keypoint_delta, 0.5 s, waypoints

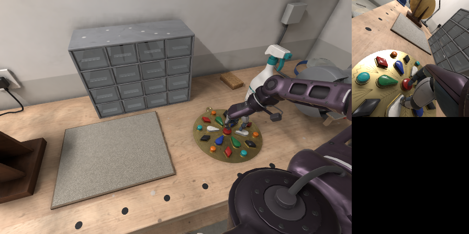R 216 493 417, 8 100 -1, -98 8 16, 19, tips 12 17 105, 13 60 105, 5 36 62, -9 34 55, -18 33 50. Base. Head -43 46. Camera 1407, 0 72 69, 100 0 0

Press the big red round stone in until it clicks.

R502510500505500499497501500t500500500i499504501m500500500r500500500l500500499 B500500500 E501500
